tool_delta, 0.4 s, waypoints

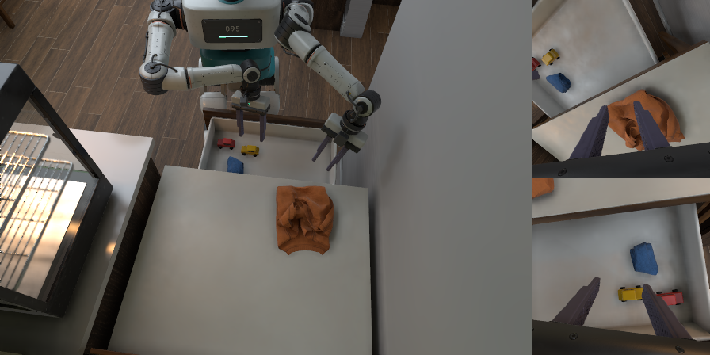R -39 1078 799, 1 96 -28, -93 11 35, 74. L 199 970 614, -33 93 -14, 83 22 -52, 44. Base. Camera 1829, 1 87 50, 100 -1 0

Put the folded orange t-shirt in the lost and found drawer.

R530477479505492522495 L498506506499499463500 B500500500
